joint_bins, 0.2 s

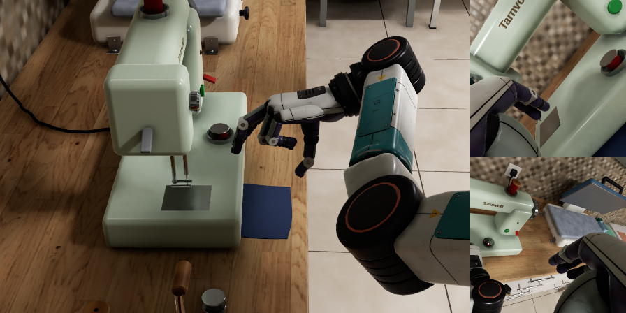R joints 120 30 -77 102 -96 99 -110, 483 -45 460, 0 0 -100, 100 0 0, 93, tips 15 -10 122, 21 103 119, 4 105 123, -13 105 119, -28 101 98. L joints 60 9 -64 74 -9 -110 78, 638 116 103, 13 42 -90, -68 -62 -39, 88, tips 15 4 122, 23 -99 120, 6 -98 123, -9 -31 78, -18 -32 70. Torso joints 483. Camera -1 705 704, 64 -52 -57, -65 -76 -3

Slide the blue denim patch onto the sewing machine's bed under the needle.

128 128 128 128 128 128 128 255 128 128 128 128 128 128 128 128 128 128 128 128 128 128 128 126 130 114 120 110 141 137 240 128 128 128 128 128 128 128 128 128 128 128 128 128 128 128 128
